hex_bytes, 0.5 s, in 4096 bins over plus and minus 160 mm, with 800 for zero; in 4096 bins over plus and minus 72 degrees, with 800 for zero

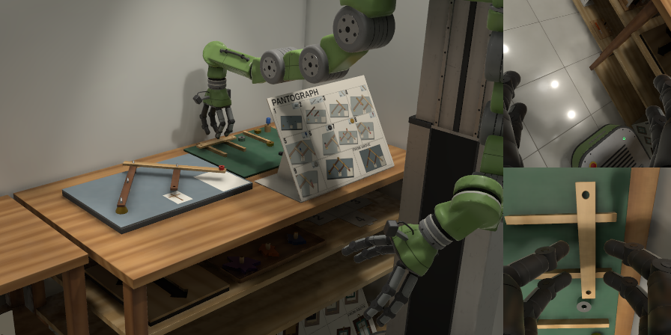R -96 748 2148, 0 100 0, -67 0 74, 34, tips 18 -25 146, 18 25 147, -18 25 146, -18 -25 147. L 223 671 1097, -67 73 12, -16 -31 94, 126, tips 18 74 147, 18 -74 147, -18 -74 147, -18 74 147. Base. Camera 809, 1 38 93, 100 -2 0

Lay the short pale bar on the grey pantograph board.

7F1802958800800800BB6800800800800800800800800800800800800800800800800800800000800800800800800800800800800800800800800800800
